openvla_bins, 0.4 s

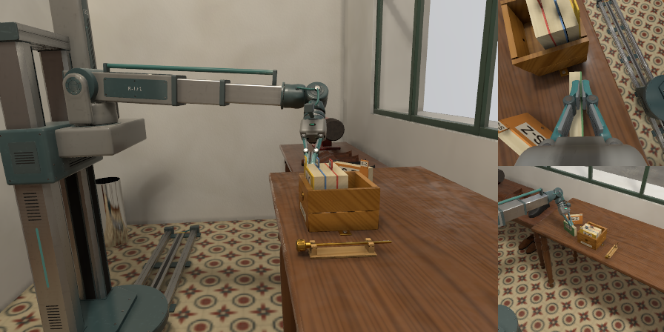R 169 -8 946, -16 88 -45, -96 -2 29, 2. Camera 1090, -5 -97 -22

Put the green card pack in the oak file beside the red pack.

126 71 112 128 127 128 0
